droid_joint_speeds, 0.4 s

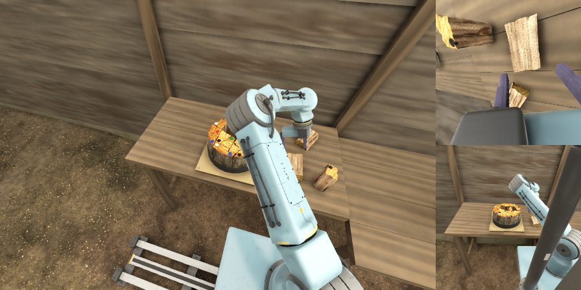R joints -42 65 -64 93 13 80 133, 566 -8 128, -27 -34 -90, 1 93 -36, 72. Torso joints 532. Base. Camera 12 205 733, 59 17 -79, 27 -96 0

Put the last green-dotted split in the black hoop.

[0.06, 0.12, 0.07, 0.06, 0.18, -0.19, 0.00, 0.00, 0.000, 0.000, 0.000, 0.000]
